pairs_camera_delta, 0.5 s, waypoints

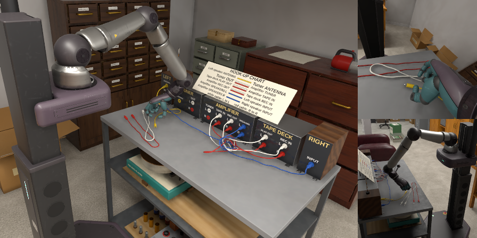R -118 -2 1414, -16 96 22, -99 -17 3, 15, tips 17 25 107, 17 67 108, 6 44 74, -10 40 66, -21 39 60. Base. Camera 697, 6 -89 -46

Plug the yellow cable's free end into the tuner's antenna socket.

position x=-2 y=+36 z=+15 grip=-3 thumb thumb_x=+1 thumb_y=+2 thumb_z=+0 index index_x=+1 index_y=-1 index_z=+0 middle middle_x=+0 middle_y=+0 middle_z=+0 ring ring_x=+0 ring_y=+0 ring_z=+1 little little_x=+0 little_y=+0 little_z=+1 | base forward=+0 left=+0 turn_left=+0.0
